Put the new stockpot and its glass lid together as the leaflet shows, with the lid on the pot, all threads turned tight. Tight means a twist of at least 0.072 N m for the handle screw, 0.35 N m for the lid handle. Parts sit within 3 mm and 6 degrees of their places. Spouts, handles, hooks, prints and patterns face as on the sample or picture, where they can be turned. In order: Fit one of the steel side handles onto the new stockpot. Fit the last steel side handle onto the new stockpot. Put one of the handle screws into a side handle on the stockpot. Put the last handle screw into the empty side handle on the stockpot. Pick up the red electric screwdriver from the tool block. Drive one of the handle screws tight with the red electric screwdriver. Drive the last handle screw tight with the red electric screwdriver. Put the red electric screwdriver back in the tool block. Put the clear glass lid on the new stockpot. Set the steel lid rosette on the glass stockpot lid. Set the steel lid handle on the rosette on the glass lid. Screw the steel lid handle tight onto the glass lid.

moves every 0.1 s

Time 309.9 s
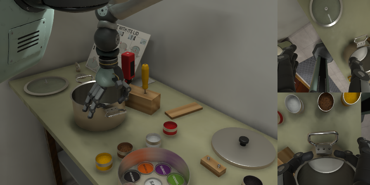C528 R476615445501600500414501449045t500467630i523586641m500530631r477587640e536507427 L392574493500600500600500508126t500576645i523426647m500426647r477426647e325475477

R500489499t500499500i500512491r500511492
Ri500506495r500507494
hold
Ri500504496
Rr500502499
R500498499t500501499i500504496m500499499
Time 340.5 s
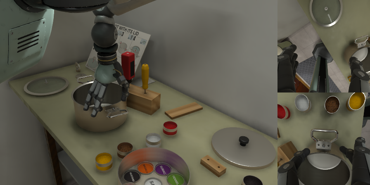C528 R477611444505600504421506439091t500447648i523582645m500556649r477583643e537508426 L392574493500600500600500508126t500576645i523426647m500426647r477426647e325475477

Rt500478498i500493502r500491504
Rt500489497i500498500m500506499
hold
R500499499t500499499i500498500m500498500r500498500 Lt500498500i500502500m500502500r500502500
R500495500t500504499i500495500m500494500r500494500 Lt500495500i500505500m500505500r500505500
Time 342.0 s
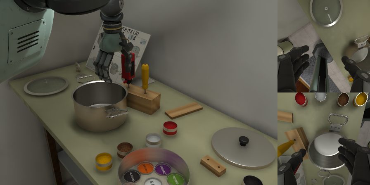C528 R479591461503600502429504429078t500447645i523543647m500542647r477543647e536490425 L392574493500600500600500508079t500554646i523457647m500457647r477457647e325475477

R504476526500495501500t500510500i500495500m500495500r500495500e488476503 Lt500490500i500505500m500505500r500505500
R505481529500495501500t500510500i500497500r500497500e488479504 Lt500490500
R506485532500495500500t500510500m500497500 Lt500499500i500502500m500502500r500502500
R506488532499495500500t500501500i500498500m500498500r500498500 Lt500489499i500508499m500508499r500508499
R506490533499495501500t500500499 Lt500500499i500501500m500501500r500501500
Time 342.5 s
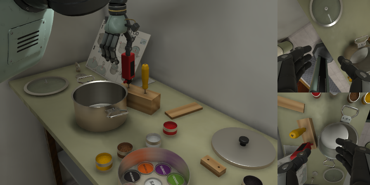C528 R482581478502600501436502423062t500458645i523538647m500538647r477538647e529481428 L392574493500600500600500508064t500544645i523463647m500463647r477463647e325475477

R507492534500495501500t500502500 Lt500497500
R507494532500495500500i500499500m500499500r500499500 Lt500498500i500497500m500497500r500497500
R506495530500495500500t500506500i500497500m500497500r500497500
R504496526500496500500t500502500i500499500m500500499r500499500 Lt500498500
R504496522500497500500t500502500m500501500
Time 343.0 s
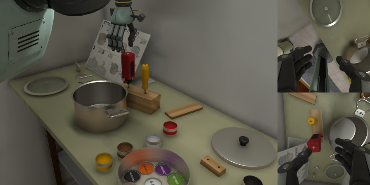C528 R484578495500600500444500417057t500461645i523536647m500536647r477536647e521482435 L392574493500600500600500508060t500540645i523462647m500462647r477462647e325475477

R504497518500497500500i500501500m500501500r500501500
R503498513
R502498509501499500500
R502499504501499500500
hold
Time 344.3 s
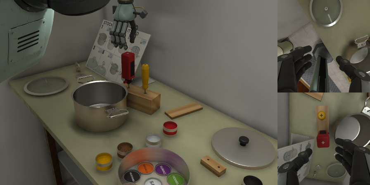C528 R486577502500600500447500415057t500462645i523537647m500537647r477537647e517482438 L392574493500600500600500508060t500540645i523462647m500462647r477462647e325475477

hold
R500500499
R501505498500501500500
R502511497
R503522496500502500500e498511505
R503531497500502500500
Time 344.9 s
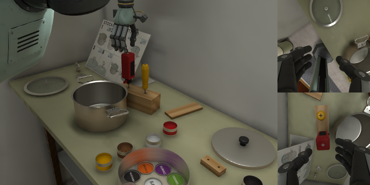C528 R486583502500600500445500416057t500462645i523537647m500537647r477537647e517485438 L392574493500600500600500508060t500540645i523462647m500462647r477462647e325475477

R501542497500501500500
R501546498
R500544498
R500536498
R501527498
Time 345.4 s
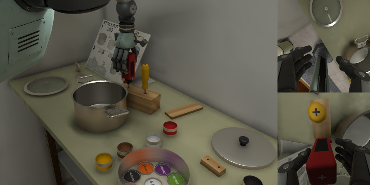C528 R486605502500600499444500417057t500462645i523537647m500537647r477537647e516498442 L392574493500600500600500508060t500540645i523462647m500462647r477462647e325475477

R501518498
R500509498
hold
hold
hold
R501500499i500496500m500496500r500496500
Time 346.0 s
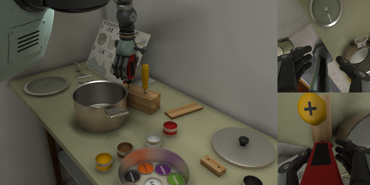C528 R486611502500600500444500417057t500462645i523537647m500537647r477537647e515502443 L392574493500600500600500508060t500540645i523462647m500462647r477462647e325475477

R501501499i500495500m500495500r500495500
Ri500495500m500495500r500495500
Ri500495500m500495500r500495500
R500499498i500495500m500495500r500495500
Ri500494500m500495500r500495500
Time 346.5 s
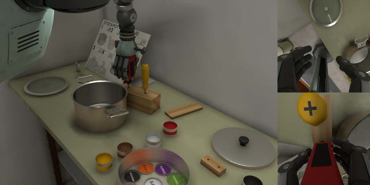C528 R486611502500600500444500417050t500462645i523529647m500530647r477530647e515502443 L392574493500600500600500508060t500540645i523462647m500462647r477462647e325475477

Ri500494500m500495500r500495500
Ri500494500m500495500r500495500
Ri500494500m500495500r500495500
Ri500494500m500495500r500495500
Ri500494500m500499500r500495500
Ri500499500r500498500
Rt500513498i500494498m500493498r500495498
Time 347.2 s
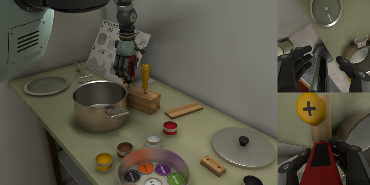C528 R486611502500600500444499417045t500461645i523521647m500524647r477523647e515502443 L392574493500600500600500508060t500540645i523462647m500462647r477462647e325475477

Rt500525494i500488496m500487496r500489496
Rt500533489i500483493m500482494r500484494
Rt500527490i500483493m500482493r500484494
Rt500529490i500480493m500478493r500480494
R501498500t500528490
Rr500481494
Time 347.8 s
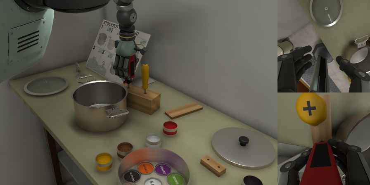C528 R486611502500600499444499417036t500469644i523519646m500522646r477520646e515502443 L392574493500600500600500508060t500540645i523462647m500462647r477462647e325475477

Rm500479493
hold
hold
R501494499 L505502496501499500500
R500488499 L510506492501497499500
R500479499 L519511486500496500500
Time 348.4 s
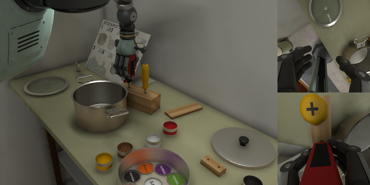C528 R486609502500600499444499417036t500469644i523519647m500522647r477520646e515501443 L394575492500600500600500510060t500540645i523462647m500462647r477462647e326476478

R500473499 L526516481500494500500
R501467499 L533521477500492500500
R501462498e500477496 L537524474500491500500e544508518
R500455497500497500500e500472494 L538524473501491499500e548510516
R498449492500493500500e502469491 L539525472501490499500e549514514
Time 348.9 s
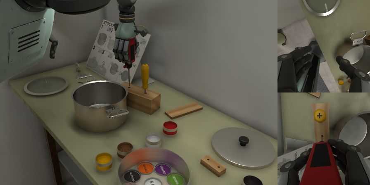C528 R487591502500600500446500416036t500468644i523518647m500522647r477520646e517489440 L411587480500600500597500524060t500540645i523462647m500462647r477462647e347479487

R495454479500485500500e508469485 L538525472500490499500
R493464465500476500500e514471480 L537524473500491500500
R491478453500472501500e519477477 L538524473500491500500
R490491446499473501500 L537524474501491499500
R489498444499473500500 L533522477501491499500
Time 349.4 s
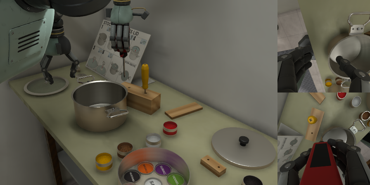C528 R483576482500600500484500401036t500468644i523518647m500522647r477519646e526475428 L432600466500600500591500541060t500540645i523462647m500462647r477462647e375490490

R488498445500473500500 L527519480500493499500
R487498445499473500500 L519514486500495499500
R487499444499474500500e511493484 L511509491500497500500
R488500449499475500500e509494486 L504504496500498500500
R490502456499478500500e506497491
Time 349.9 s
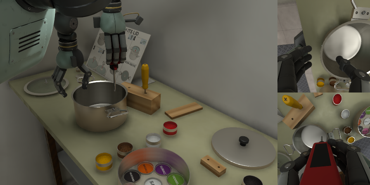C528 R478576453501600500533500406035t500468644i523518647m500522647r477519646e534471418 L442607459499600500587501549060t500540645i523462647m500462647r477462647e387497489

R492505471499484500500e504500497
R495507483499490500500e502503501
R498505492499495500500e501504502 L498500500
Re501502501
hold
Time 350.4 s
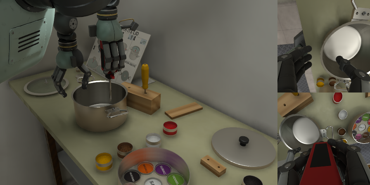C528 R476579444501600499549499413035t500468644i523518647m500522647r477519646e535472417 L441607459500600500587500550060t500540645i523462647m500462647r477462647e387497489

hold
R498498499
hold
L498499500
L497500500
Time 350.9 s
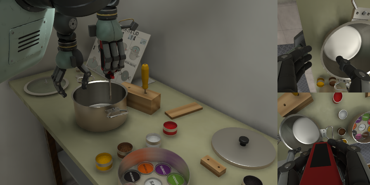C528 R476579444501600499549499413035t500468644i523518647m500522647r477519646e535472418 L441607459500600500587500549060t500540645i523462647m500462647r477462647e386497489

hold
hold
hold
L500502498t500497500i500503500m500503500r500503500
L500506496t500495500i500505500m500505500r500505500
L500513494t500495500
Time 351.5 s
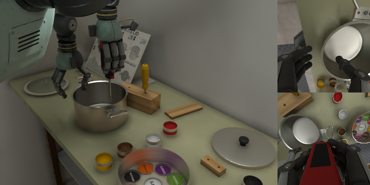C528 R476579444501600499549498413035t500468644i523518647m500522647r477519646e535472418 L441609459500600500587500549057t500538645i523464647m500464647r477464647e387498489

L500519494501500499500t500495500i500505500m500505500r500505500
L500521496t500495500i500505500m500505500r500505500
L499522498t500495500i500505500m500505500r500505500
L499516499t500495500i500505500m500505500r500505500
L499510499t500495500i500505500m500505500r500505500
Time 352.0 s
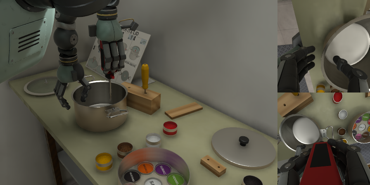C528 R476579444501600499549498413035t500468644i523518647m500522647r477519646e535472418 L441620457500600500587500550043t500532645i523471647m500471647r477471647e390506489

L499504499t500495500i500505500m500505500r500505500
Lt500495500i500505500m500505500r500505500
Lt500495500i500505500m500505500r500505500
Lt500495500i500505500m500505500r500505500
Lt500495500i500505500m500505500r500505500
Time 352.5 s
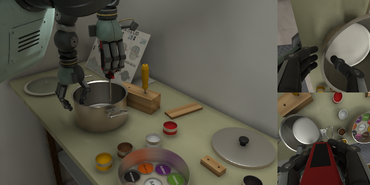C528 R476579444501600499549498413035t500468644i523518647m500522647r477519646e535472418 L441621457500600500587499550030t500525645i523478647m500478647r477478647e390507489

Lt500495500i500505500m500505500r500505500
Lt500495500i500505500m500505500r500505500
Lt500495500i500505500m500505500r500505500
Lt500495500i500505500m500505500r500505500
Lt500495500i500505500m500505500r500505500
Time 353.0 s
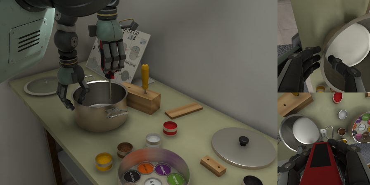C528 R476579444501600499549498413035t500468644i523518647m500522647r477519646e535472418 L441621457500600500587499550016t500519645i523485647m500485647r477485647e390507489

Lt500495500i500505500m500505500r500505500
Lt500495500i500505500m500505500r500505500
Lt500495500i500505500m500505500r500505500
Lt500495500i500505500m500505500r500505500
Lt500495500i500505500m500505500r500505500
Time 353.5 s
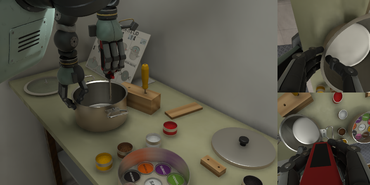C528 R476579444501600499549498413035t500468644i523518647m500522647r477519646e535472418 L441621457500600500587499550003t500512645i523492647m500492647r477492647e390507489

Lt500495500i500504500m500504500r500504500
Lt500495498i500502499m500503499r500502499
Lt500486493i500506497m500508496r500507497
R499499499 Lt500478487i500511494m500512493r500511494
R500500498 L498500499t500476486i500511494m500513493r500512494
R501502497 L498500499t500476486i500512494m500515493r500513494
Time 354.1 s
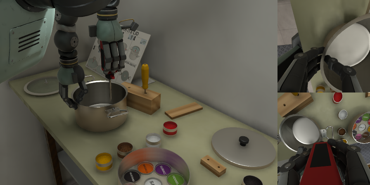C528 R477579444501600499549498413035t500468644i523518647m500522647r477519646e535472417 L442621457500600500587499550000t500509644i523496646m500494646r477495646e390507489

R502504496499500499500 L498500499
R503506496
R502507497499500499500 L498501499i500511495
R500507497
R499504498
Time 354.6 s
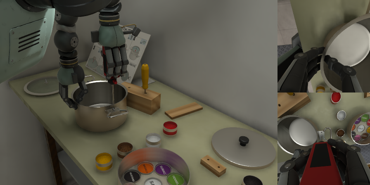C528 R478584443502600497549497413035t500468644i523518647m500522647r477519646e535475419 L442621457500600500587499549000t500509644i523496646m500494646r477496646e390507489

hold
hold
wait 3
R497498500
R496498500
hold
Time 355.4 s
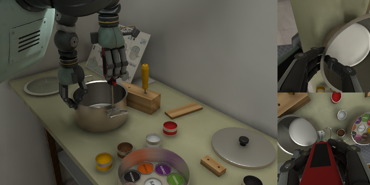C528 R478584443502600497549497413035t500468644i523518647m500522647r477519646e535475419 L442621457500600500587499549000t500509644i523496646m500494646r477496646e390507489

hold
hold
R500498498
R501499498
R500500499
R499501499
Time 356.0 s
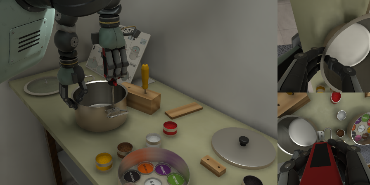C528 R478584443502600497549497413035t500468644i523518647m500522647r477519646e535476419 L442621457500600500587499549000t500509644i523496646m500494646r477496646e390507489

R498502499
R498502499
hold
R499500499
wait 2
R499502499 Lt500476486i500510496
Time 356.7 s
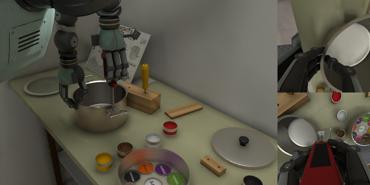C528 R478586443502600497549497413035t500468644i523518647m500521647r477519646e535476420 L441621457500600500587499549000t500509644i523496646m500494646r477496646e390507489

R499504499
R499504499
hold
hold
R499505499
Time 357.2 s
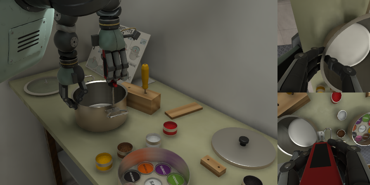C528 R478586443502600498549497413035t500468644i523518647m500521647r477519646e535477420 L441621457501600501587499549000t500509644i523496646m500494646r477496646e390507489

hold
hold
hold
hold
hold
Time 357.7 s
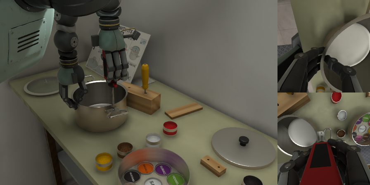C528 R478586443502600498549497413035t500468644i523518647m500521647r477519646e535477420 L441621457501600501587499549000t500509644i523496646m500494646r477496646e390507489

hold
R499504499
hold
R499504499
hold
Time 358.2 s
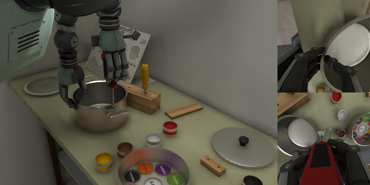C528 R478586443502600498549497413035t500468644i523518647m500521647r477519646e535477420 L441621457500600501587499549000t500509644i523496646m500494646r477496646e390507489

R499504499
hold
hold
R499504499
hold
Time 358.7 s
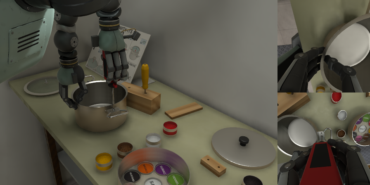C528 R478586443502600497549497413035t500468644i523518647m500521647r477519646e535477420 L441621457500600501587499549000t500509644i523496646m500494646r477496646e390507489

hold
hold
hold
hold
hold
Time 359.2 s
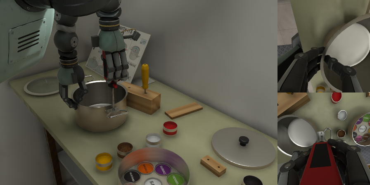C528 R478586443502600497549497413035t500468644i523518647m500521647r477519646e535477420 L441621457500600501587499549000t500509644i523496646m500494646r477496646e390507489

Rt500528491m500479492r500482493
hold
hold
hold
hold
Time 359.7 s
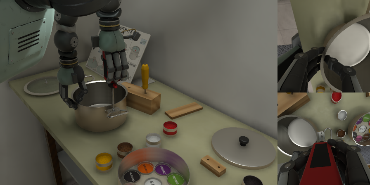C528 R478587443502600497549497413035t500468644i523518647m500521647r477519646e535477420 L441621457500600501587499549000t500509644i523496646m500494646r477496646e390507489

hold
hold
Li500509496m500515492
hold
hold
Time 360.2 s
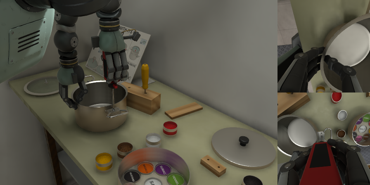C528 R478587443502600497550497413036t500468644i523518647m500521647r477519646e535477420 L441621457500600501587499549000t500509644i523496646m500495646r477496646e390507489

hold
hold
hold
R499502499500501500500
hold
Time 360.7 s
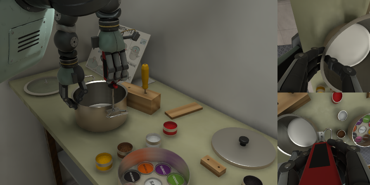C528 R478587443502600497551497414036t500468644i523517646m500521647r477519646e535477420 L441621458500600501587499549000t500509644i523496646m500495646r477496646e390507489

hold
R499500499500499500500e497499501
R499498499500496500500e498497500 Le502499499
R499496500500497500500e499497499
R499491501
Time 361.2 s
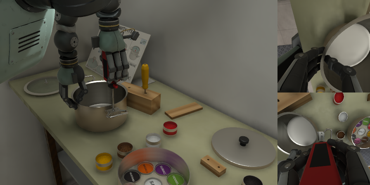C528 R478587443503600497555496417036t500468645i523518647m500521647r477519646e534476420 L441621458500600501587499549000t500509644i523496646m500494646r477496646e390507489

R499477506
R500466514
R502473530501502500500
R503487544e488496510 Li500512495r500510496
R498498551500502500500e479501522
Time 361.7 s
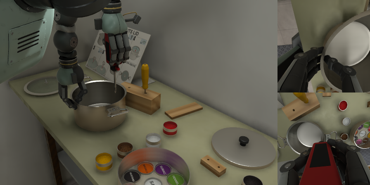C528 R479577457503600498554497416036t500468645i523517647m500521647r477519646e532471420 L441621457500600501587500550000t500509644i523495646m500494646r477496646e390507489

R491500550500502500500e475503526 L500501500
R483499548e469505529
R476499545500501500500e465506530
R471499542e462507529
R467498539501502500500e460507527
